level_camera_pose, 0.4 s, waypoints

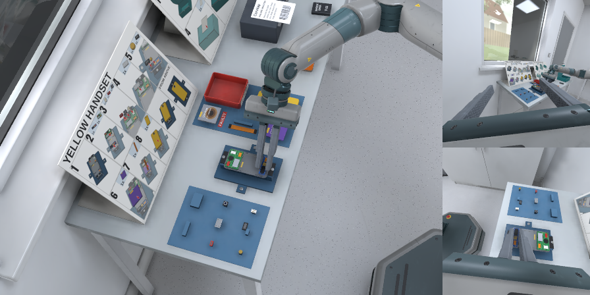R -21 1348 670, -19 79 -58, -95 0 31, 15. L -6 1119 87, -52 7 85, 82 -27 51, 128. Base. Camera 1407, -8 88 47, 100 10 0
R495837418481579442405500531015 L499780272448507585582473551128 B500500500

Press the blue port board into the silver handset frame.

R495839418481579442405500531007
